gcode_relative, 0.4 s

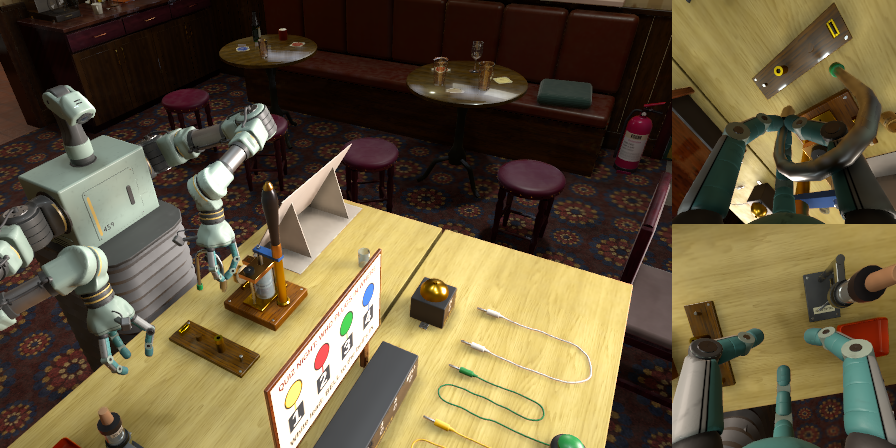R 465 -299 210, 33 -6 -94, -62 -77 -16, 53, tips 0 -34 146, 30 17 147, -30 17 146. L 468 -5 218, 18 -22 -96, -97 12 -21, 4, tips 0 9 145, 7 -5 145, -10 -5 146. Base. Camera 1240 -676 1085, -43 68 -59, 86 51 -3

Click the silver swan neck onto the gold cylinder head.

T1 G91 G1 X0.0 Y0.0 Z0.0 A0.0 B0.0 C0.0 S53.4
T2 G91 G1 X-22.0 Y89.9 Z1.3 A3.6 B2.9 C0.1 S24.6
